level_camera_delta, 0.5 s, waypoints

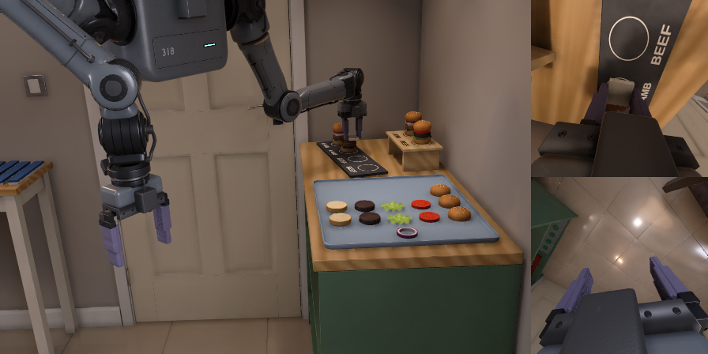R -243 415 865, 0 100 0, -64 0 -77, 94. L 287 520 1923, 0 100 0, -99 0 -15, 37. Base. Camera 1460, -2 33 95, 100 6 0

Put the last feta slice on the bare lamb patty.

R500500500500500500500 L491515533501498499499 B500500500
